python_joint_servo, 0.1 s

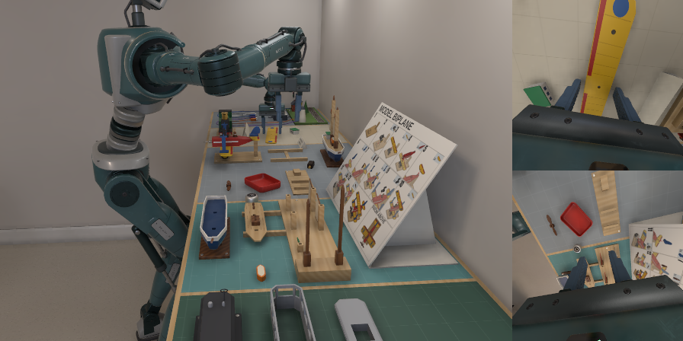R joints 95 78 -84 116 97 -101 -33, 372 -355 233, -2 1 -100, 95 -30 -3, 40. L joints 69 32 -79 59 76 -81 -89, 578 261 21, -1 -1 -100, -91 42 0, 60. Torso joints 381. Base. Camera -113 -1417 500, 32 88 -34, 94 -35 -2
right.servo_j([1.663, 1.353, -1.457, 2.025, 1.701, -1.759, -0.584])
right.gripper.move(0.040)
left.servo_j([1.205, 0.560, -1.376, 1.030, 1.319, -1.410, -1.546])
left.gripper.move(0.060)
torso.move(0.381)
base.move(0.000, 0.000, 0.000)

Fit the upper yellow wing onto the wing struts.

left.servo_j([1.202, 0.557, -1.377, 1.026, 1.318, -1.407, -1.547])
